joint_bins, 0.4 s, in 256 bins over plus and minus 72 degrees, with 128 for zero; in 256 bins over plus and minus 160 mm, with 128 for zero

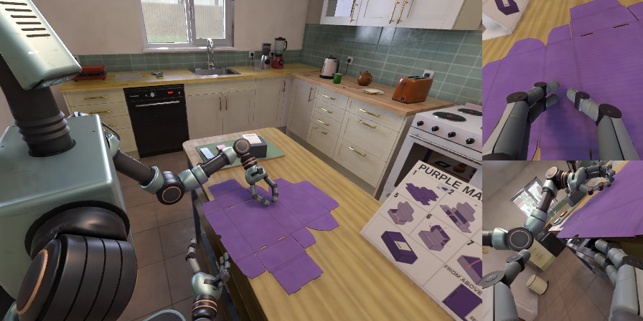R joints -40 5 126 94 -59 36, 312 -46 870, 47 88 -3, 67 -38 -64, 100, tips 0 -59 146, 12 57 147, -12 58 146. L joints 34 -2 78 46 -97 1, 609 46 877, 13 -74 -66, -96 9 -28, 12, tips 0 15 145, 12 -13 147, -12 -14 147. Torso joints 644. Base. Camera 147 -477 1473, 45 72 -52, 86 -52 3

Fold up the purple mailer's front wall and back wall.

132 127 126 126 128 131 202 128 128 128 128 128 128 128 128 128 127 128 125 128 131 125 25 128 128 128 128 128 128 128 128 128 128 128 128 128
